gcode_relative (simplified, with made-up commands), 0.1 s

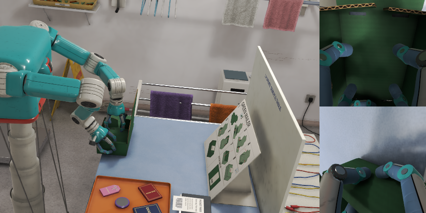R 437 -133 32, 67 -11 -73, -40 77 -49, 10, tips 0 -13 120, 14 0 120, 0 11 119, -11 0 121. L 442 4 70, 1 1 -100, 76 65 1, 73, tips 0 43 123, 43 0 124, 0 -43 123, -44 0 124. Base. Camera 481 -1591 1087, 9 87 -49, 99 -5 9

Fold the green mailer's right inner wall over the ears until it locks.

T1 G91 G1 X0.0 Y0.0 Z0.0 A0.0 B0.0 C0.0 S0.0
T1 M100 (thumb) 0.0 -2.8 2.2
T1 M100 (index) 4.2 0.0 4.1
T1 M100 (middle) 0.0 4.5 4.0
T1 M100 (ring) -4.6 0.0 5.0
T2 G91 G1 X0.8 Y-0.4 Z-12.8 A0.0 B0.0 C0.0 S73.6
